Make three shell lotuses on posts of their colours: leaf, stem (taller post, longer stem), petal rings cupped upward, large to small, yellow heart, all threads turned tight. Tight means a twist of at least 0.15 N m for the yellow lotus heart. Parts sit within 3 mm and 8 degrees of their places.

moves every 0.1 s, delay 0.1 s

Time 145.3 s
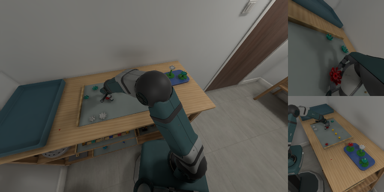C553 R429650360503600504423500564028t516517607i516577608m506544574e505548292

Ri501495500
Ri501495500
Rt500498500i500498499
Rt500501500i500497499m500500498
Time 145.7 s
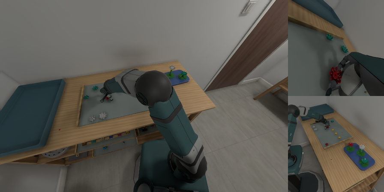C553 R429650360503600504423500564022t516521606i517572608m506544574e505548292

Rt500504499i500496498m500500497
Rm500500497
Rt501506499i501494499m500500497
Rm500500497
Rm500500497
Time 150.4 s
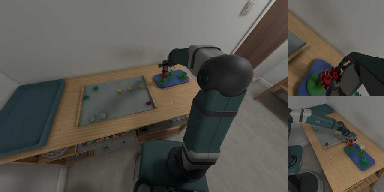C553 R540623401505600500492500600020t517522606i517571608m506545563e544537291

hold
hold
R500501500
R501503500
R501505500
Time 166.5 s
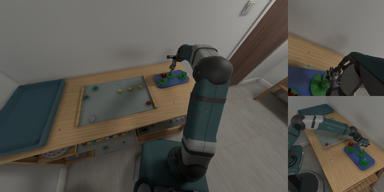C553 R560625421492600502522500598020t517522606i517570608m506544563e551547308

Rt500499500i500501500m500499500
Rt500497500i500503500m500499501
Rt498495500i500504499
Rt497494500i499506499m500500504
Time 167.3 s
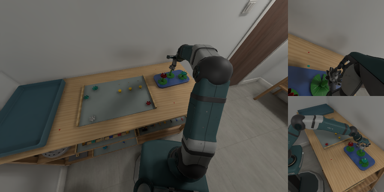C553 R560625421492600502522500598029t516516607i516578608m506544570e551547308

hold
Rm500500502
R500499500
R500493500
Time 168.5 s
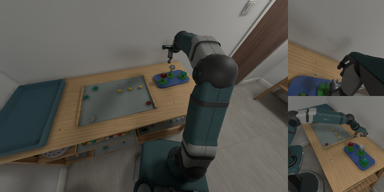C553 R540607417492600502511499599029t516516607i516578608m506544574e545541300

R434512485499490501500
R434514485500490502500
R434515485500490502500
R433514484500490502500
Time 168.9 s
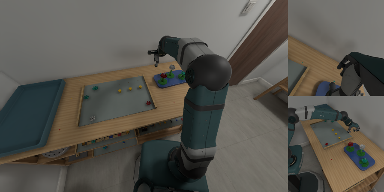C553 R518611412491600500498500600029t516516607i516578608m506544574e540540298

R433514484500491502500
R433515484500491503500
R433515485500491503500
R433515484499491503500
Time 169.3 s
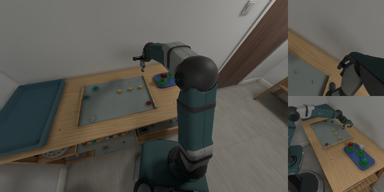C553 R488618405488599498483500599029t516516607i516578608m506544574e530542298

R434514484499492503500
R434515484499492503500
R434514484500492503500
R434514484500492503500
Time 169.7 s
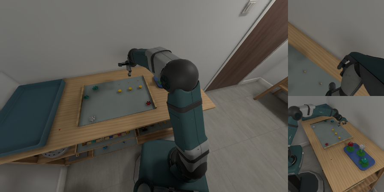C553 R464623399485599496473500596029t516516607i516578608m506544574e523544299

R434514484500492503500
R434515484499492502500
R434515484499492502500
R434514485499493502500
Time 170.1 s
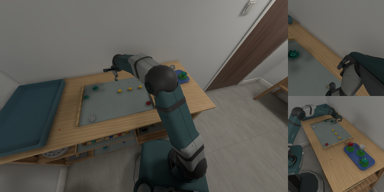C553 R438629393483598493462500593029t516516607i516578608m506544574e512551302

R434514484500493502500
R439515485500493502500
R446515487500494501500
R456515490500495501500
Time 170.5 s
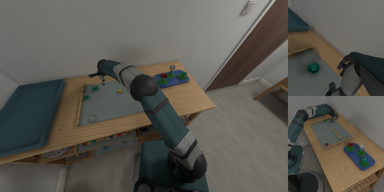C553 R410636387483598490452501588029t516516607i516578608m506544574e496566306

R465514492501496501500
R476513493501497501500
R486511496
R493508498
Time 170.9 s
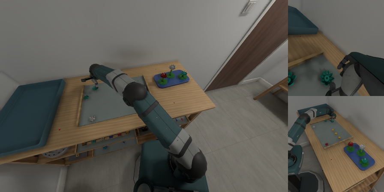C553 R399642384483598489448500585029t516516607i516578608m506544574e490575307

R497505499
R499502500500500500500
R500501500
hold
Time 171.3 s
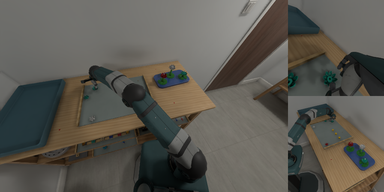C553 R398643384482598489448500585029t516516607i516578608m506544574e489576307

hold
hold
R499506499
R498513498
R498516498
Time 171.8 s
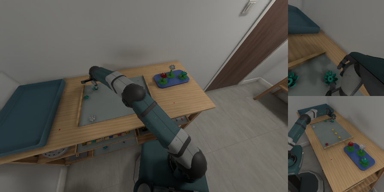C553 R398646384482598489448500585029t516516607i516578608m506544574e489577308

R498513499
R499510499500499500500
R499507499
hold
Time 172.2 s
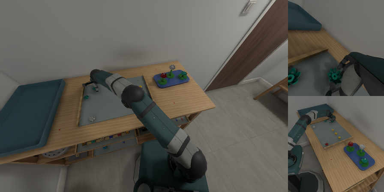C553 R397650383483598489447500585029t516516607i516578608m506544574e488579308

R500501500
hold
hold
Rt501505500i501495500
hold
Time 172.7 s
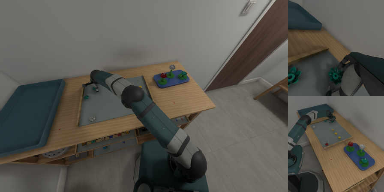C553 R397651383483598489447500585029t516517607i516578608m506544574e488579308

Ri500495500
Rt500503500i500495500
Rt500499500i500499500
Rt499500499i500498499m500500499
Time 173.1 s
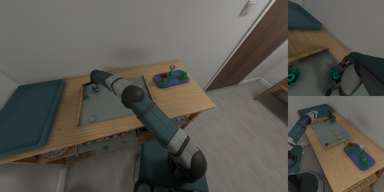C553 R397650383483598489447500585022t517521607i517572608m506544574e488579308

Rt500502499i501497498m500500497
Rt500505499i501495498
Rm500500497
Rt501506499i501494499m500500497
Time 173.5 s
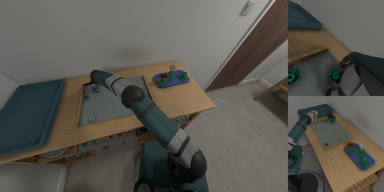C553 R397650383483598489447500585021t516521606i517571607m506544572e488579308

Rm500500497
Rm500500497
Rm500500497
Rm500500497
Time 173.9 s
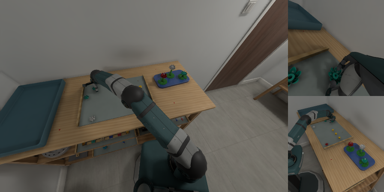C553 R397651383483598489447500585020t517522607i517570607m506544568e488579308

R500499500
R500497500m500500497
R500494500
R500490500
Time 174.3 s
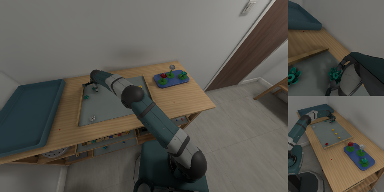C553 R397650383483598489447500585020t517522607i517570608m506544565e488579308

R501486500m500501499
R501485500
R500486500
R500491500500500500500
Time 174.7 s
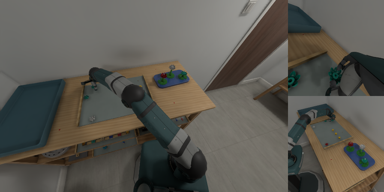C553 R397645383482598489447500585021t517522607i517570608m506545563e488577307

hold
hold
hold
R505494500500501500500
R511488502
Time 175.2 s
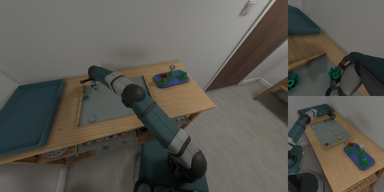C553 R397643383483598489447500585021t517522607i517570608m506545563e489576307

R522484504500503500500
R533486506500504500500
R545487508500506500500
R553487509500507500500
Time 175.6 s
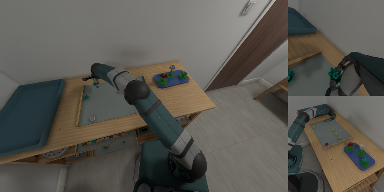C553 R406638385482598490451500587021t517522607i517570608m506545563e494568306

R559489510500508500500
R563489511500508499500
R565490512499509499500
R566490513499510499500
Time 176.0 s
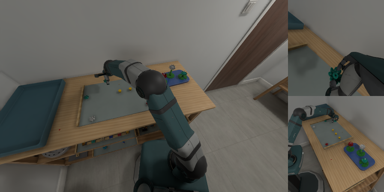C553 R428633388480598492460499592021t517522607i517570608m506545563e506554302

R566490513499510499500
R567490513500510499500
R567490513500511499500
R567490513500511499500
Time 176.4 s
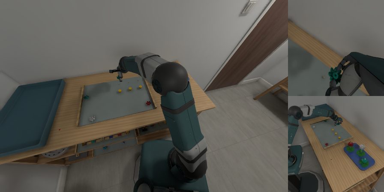C553 R458629394479598495475500597021t517522607i517570608m506545563e521544298

R567490513500511499500
R567490513500511499500
R567490513499512499500
R567490513499512500500
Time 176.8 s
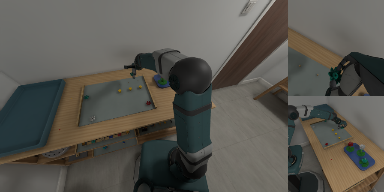C553 R484624398479598499491499600021t517522607i517570608m506545563e531539294

R567490513500512500500
R568490513500512500500
R568490512500512499500
R568490512500512499500
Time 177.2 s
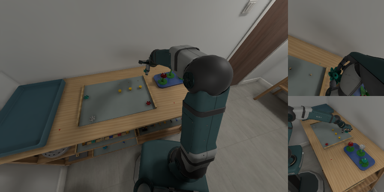C553 R511620403479598502509500600021t517522607i517570608m506545563e539537292

R567490512500512500500
R568490513500513500500
R568490512500512500500
R568490512500512499500
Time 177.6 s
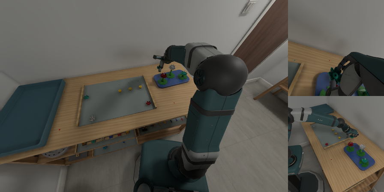C553 R534617407479598505524500597021t517522607i517570608m506545563e544537292

R567490512500511499500
R567491512500511499500
R567495511500511500500
R566501510500511500500
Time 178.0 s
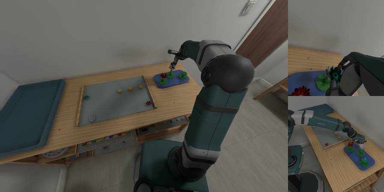C553 R560613412481598508540500592021t517522607i517570608m506545563e550539295

R557513509500509500500
R545524507501507499500
R530530505501504499500
R518530502500503500500
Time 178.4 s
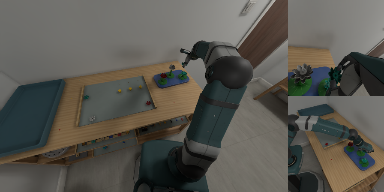C553 R584619416482598511552500585021t517522607i517570608m506545563e559545303

R509524501
R504517500
R501510499
R500505500
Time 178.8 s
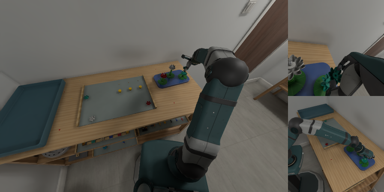C553 R587628417482598511554501584021t517522607i517570608m506545563e560547306

R500502500
R500501500
hold
hold
